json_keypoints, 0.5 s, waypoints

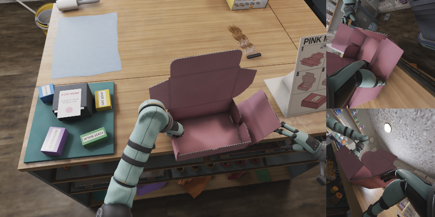R 490 -221 926, 50 48 -72, 52 50 70, 81, tips 13 -11 103, 17 87 105, 3 92 105. L 564 134 882, 23 21 -95, 0 98 22, 4, tips 13 -42 104, 18 -60 104, 3 -59 104. Base. Camera 223 208 1606, 53 -8 -84, -13 -99 1
{"right": {"points": [430.2, -278.6, 1011.8, 464.3, -245.8, 890.6, 516.7, -196.0, 960.5], "thumb": [12.7, -10.6, 103.2], "index": [17.5, 87.2, 104.9], "middle": [2.8, 91.7, 105.1]}, "left": {"points": [536.8, 108.4, 996.6, 564.0, 145.4, 885.1, 564.0, 121.9, 879.9], "thumb": [13.2, -42.4, 103.8], "index": [17.6, -59.6, 104.0], "middle": [3.1, -58.6, 104.1]}, "base": [0.0, 0.0, 0.000]}

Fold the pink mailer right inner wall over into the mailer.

{"right": {"points": [459.0, -242.7, 1056.3, 472.0, -225.5, 928.0, 524.8, -158.8, 981.7], "thumb": [13.5, -10.6, 102.7], "index": [18.1, 91.6, 103.4], "middle": [3.8, 89.6, 105.6]}, "left": {"points": [537.6, 107.5, 992.4, 564.4, 144.3, 880.9, 564.3, 123.9, 876.1], "thumb": [13.4, -65.6, 91.5], "index": [17.5, -46.6, 100.5], "middle": [3.6, -53.1, 102.5]}, "base": [-0.7, 0.0, 0.000]}
